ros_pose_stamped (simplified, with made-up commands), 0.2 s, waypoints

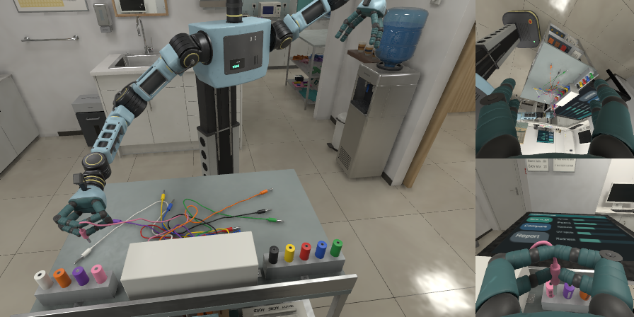R 431 -741 223, 87 -44 -21, -45 -89 3, 0, tips 19 -5 106, 19 5 106, -19 12 107, -19 -11 107. L 451 226 546, -1 -40 -91, 100 -3 0, 112, tips 19 66 131, 19 -66 131, -19 -66 131, -19 66 131. Base. Camera 991 -684 734, -66 49 -57, 60 80 -1
right_pose: {position: {x: 0.4312, y: -0.7414, z: 0.2227}, orientation: {x: 0.759, y: -0.169, z: 0.609, w: 0.156}}
right_gripper: {position: 0.0000}
right_thumb: {thumb_x: 0.0186, thumb_y: -0.0050, thumb_z: 0.1061}
right_index: {index_x: 0.0186, index_y: 0.0047, index_z: 0.1060}
right_middle: {middle_x: -0.0186, middle_y: 0.0115, middle_z: 0.1069}
right_ring: {ring_x: -0.0186, ring_y: -0.0106, ring_z: 0.1069}
left_pose: {position: {x: 0.4513, y: 0.2257, z: 0.5461}, orientation: {x: 0.702, y: 0.682, z: -0.148, w: 0.144}}
left_gripper: {position: 0.1117}
left_thumb: {thumb_x: 0.0186, thumb_y: 0.0661, thumb_z: 0.1310}
left_index: {index_x: 0.0186, index_y: -0.0661, index_z: 0.1310}
left_middle: {middle_x: -0.0186, middle_y: -0.0661, middle_z: 0.1310}
left_ring: {ring_x: -0.0186, ring_y: 0.0661, ring_z: 0.1310}
base: {forward: 0.0000, left: 0.0000, turn_left: 0.000}

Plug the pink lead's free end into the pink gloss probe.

right_pose: {position: {x: 0.4560, y: -0.7482, z: 0.2089}, orientation: {x: 0.686, y: -0.193, z: 0.675, w: 0.194}}
right_thumb: {thumb_x: 0.0186, thumb_y: 0.0089, thumb_z: 0.0922}
right_index: {index_x: 0.0186, index_y: -0.0156, index_z: 0.0836}
right_middle: {middle_x: -0.0186, middle_y: -0.0107, middle_z: 0.0836}
right_ring: {ring_x: -0.0186, ring_y: 0.0118, ring_z: 0.0836}
left_pose: {position: {x: 0.4523, y: 0.2257, z: 0.5456}, orientation: {x: 0.703, y: 0.681, z: -0.149, w: 0.144}}
base: {forward: 0.0001, left: 0.0000, turn_left: 0.001}
